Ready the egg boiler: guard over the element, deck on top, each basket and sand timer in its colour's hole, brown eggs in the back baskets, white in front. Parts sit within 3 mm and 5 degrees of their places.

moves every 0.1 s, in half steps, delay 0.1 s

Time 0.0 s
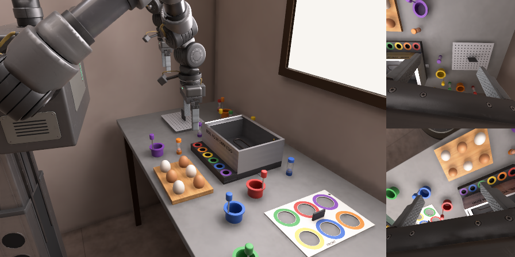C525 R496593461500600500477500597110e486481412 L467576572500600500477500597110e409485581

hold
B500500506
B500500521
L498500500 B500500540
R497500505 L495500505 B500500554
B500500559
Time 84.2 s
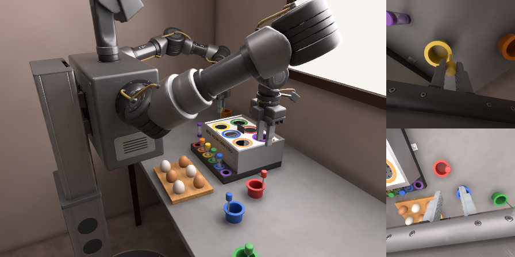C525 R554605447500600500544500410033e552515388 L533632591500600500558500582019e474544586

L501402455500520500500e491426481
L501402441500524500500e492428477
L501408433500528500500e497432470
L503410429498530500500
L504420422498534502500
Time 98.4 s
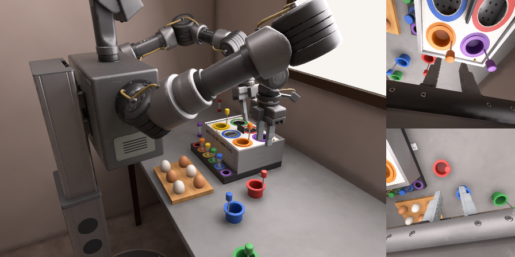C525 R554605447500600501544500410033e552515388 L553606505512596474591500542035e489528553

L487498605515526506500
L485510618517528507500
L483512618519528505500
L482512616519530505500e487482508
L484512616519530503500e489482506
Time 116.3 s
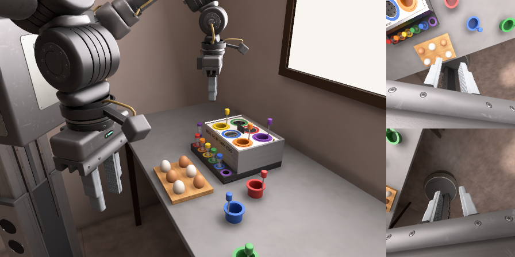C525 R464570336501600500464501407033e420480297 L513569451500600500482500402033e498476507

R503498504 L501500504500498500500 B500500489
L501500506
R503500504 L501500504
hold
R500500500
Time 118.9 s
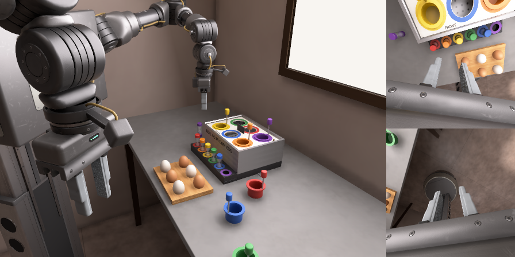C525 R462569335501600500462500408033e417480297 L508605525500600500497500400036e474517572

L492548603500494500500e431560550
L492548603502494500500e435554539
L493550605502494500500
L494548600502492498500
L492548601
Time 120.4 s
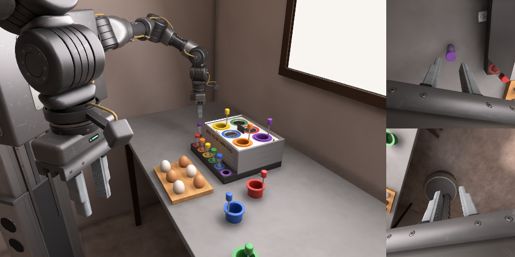C525 R462569335501600500462500408033e418479296 L504635573500600500507500400036e455531583

hold
L502500498
hold
hold
hold
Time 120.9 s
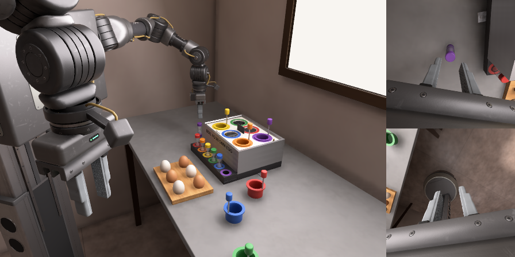C525 R462569335500600500462500407033e418479297 L505635573500600500507500400036e455531583

L498520500
L498540500
L498556500
L500558500e536510482
L500548498e528516485
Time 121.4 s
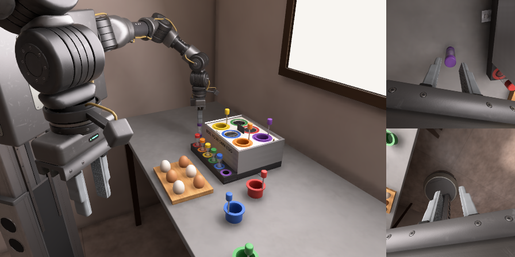C525 R462570335500600500462500408033e417480297 L505646573500600500507500400036e461532580

L500534500500500500500e516516489
L498516500
L498506500
hold
hold
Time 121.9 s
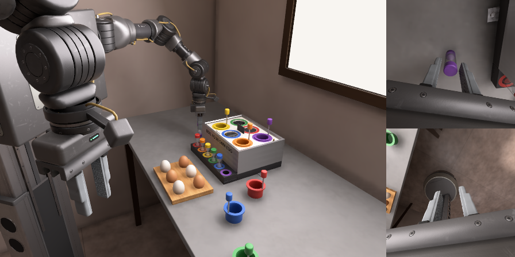C525 R462569335501600500462500408033e418479296 L505650573500600500507500400036e464534578

hold
L498500500500500500497
hold
hold
L500498500500500500497
hold
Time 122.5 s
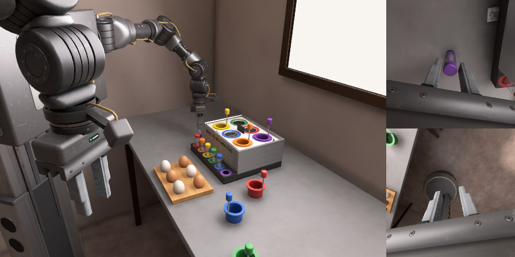C525 R462569335500600500462500408033e418479297 L504649573500600500507500400030e464534579

L500500500500500500497
hold
L500500500500500500497
hold
L500500500500500500497
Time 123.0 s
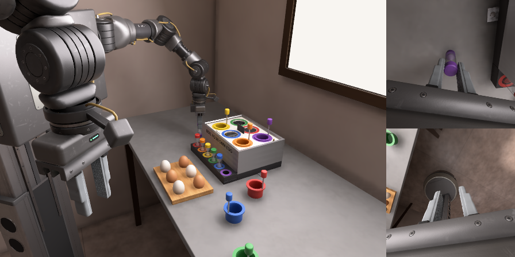C525 R462569335500600500462500408033e418479297 L504650573500600500507500400023e464534579

hold
L500500500500500500497
L500486498
L501464496500500500497
L504436487
L507412470
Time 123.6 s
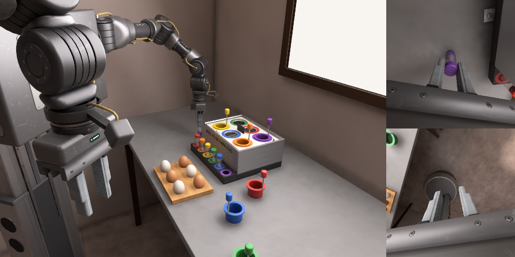C525 R462569335500600500462500407033e418479296 L505641571500600500507500400023e460532581

L511402454
L515402441
L517406432
L520410426
L523426417
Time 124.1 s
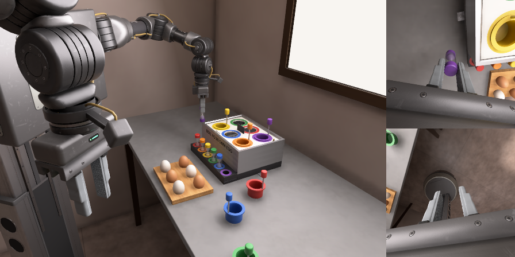C525 R462569335500600500462500408033e418479297 L509616555500600500507500400023e458529582

L525450403
L527474390
L528490386
L530498384
L530502386e585482438
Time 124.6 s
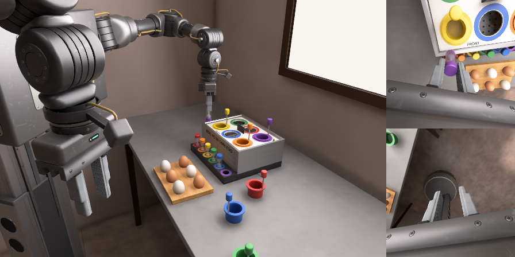C525 R462569335500600500462500408033e418479297 L517612527500600500507500400023e477525571

L528500388e582484430
L528498386e581478422
L528502386e577484414
L528506388e572490407
L527524392
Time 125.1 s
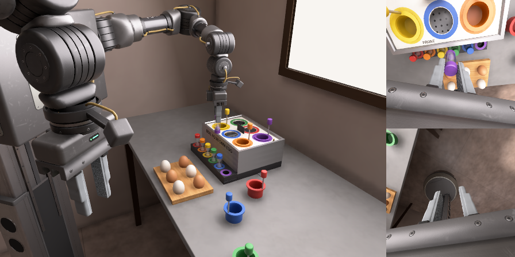C525 R462569335501600500462500407033e418479297 L523612501499600500507500400023e497521550

L526546400
L521570416
L517586428
L512586449
L508576472
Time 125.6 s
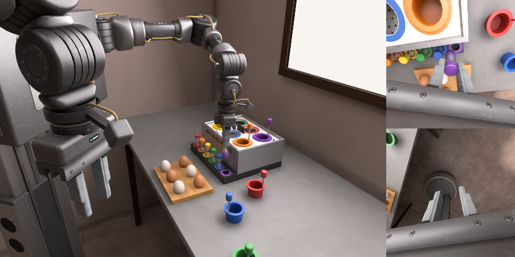C525 R462570335500600500462500407033e417479297 L529632479499600500507500400023e509531529

L503552491
L500524500
hold
hold
hold
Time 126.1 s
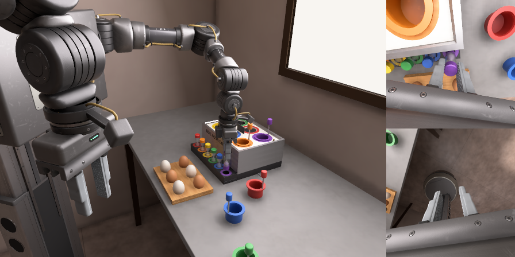C525 R462569335501600500462500407033e417479297 L529636479500600500507500400023e509536527

hold
hold
hold
L498500502
hold
hold
